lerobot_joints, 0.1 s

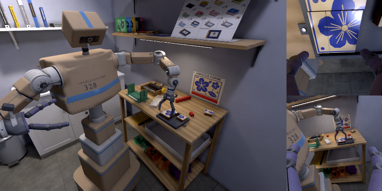R joints -10 57 53 115 -84 60 156, 263 -320 335, 20 98 -7, 95 -21 -24, 126, tips 0 -74 146, 0 74 147. L joints 94 41 -107 81 -69 17 -64, 424 297 52, -7 -23 -97, 96 -26 0, 99, tips 0 58 146, 0 -57 147. Torso joints 504. Base. Camera 787 -484 634, -52 72 -46, 81 58 -1
{"right_j1.pos": -9.6, "right_j2.pos": 57.1, "right_j3.pos": 53.0, "right_j4.pos": 114.9, "right_j5.pos": -84.0, "right_j6.pos": 59.5, "right_j7.pos": 155.9, "right_grip.pos": 100, "right_thumb_x.pos": 0.0, "right_thumb_y.pos": -74.4, "right_thumb_z.pos": 146.1, "right_index_x.pos": 0.0, "right_index_y.pos": 73.6, "right_index_z.pos": 146.7, "left_j1.pos": 93.8, "left_j2.pos": 41.3, "left_j3.pos": -107.0, "left_j4.pos": 81.3, "left_j5.pos": -69.1, "left_j6.pos": 16.8, "left_j7.pos": -64.0, "left_grip.pos": 78, "left_thumb_x.pos": 0.0, "left_thumb_y.pos": 57.9, "left_thumb_z.pos": 145.8, "left_index_x.pos": 0.0, "left_index_y.pos": -57.3, "left_index_z.pos": 146.7, "t1.pos": 504.0, "forward.pos": 0.0, "left.pos": 0.0, "turn_left.pos": 0.0}

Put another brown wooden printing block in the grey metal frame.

{"right_j1.pos": -9.6, "right_j2.pos": 57.1, "right_j3.pos": 53.1, "right_j4.pos": 115.0, "right_j5.pos": -84.1, "right_j6.pos": 59.5, "right_j7.pos": 155.9, "right_grip.pos": 100, "right_thumb_x.pos": 0.0, "right_thumb_y.pos": -74.4, "right_thumb_z.pos": 146.1, "right_index_x.pos": 0.0, "right_index_y.pos": 73.6, "right_index_z.pos": 146.8, "left_j1.pos": 96.6, "left_j2.pos": 45.5, "left_j3.pos": -104.9, "left_j4.pos": 86.4, "left_j5.pos": -72.1, "left_j6.pos": 16.5, "left_j7.pos": -58.8, "left_grip.pos": 60, "left_thumb_x.pos": 0.0, "left_thumb_y.pos": 47.2, "left_thumb_z.pos": 145.8, "left_index_x.pos": 0.0, "left_index_y.pos": -44.7, "left_index_z.pos": 146.7, "t1.pos": 504.0, "forward.pos": 0.0, "left.pos": 0.0, "turn_left.pos": 0.0}
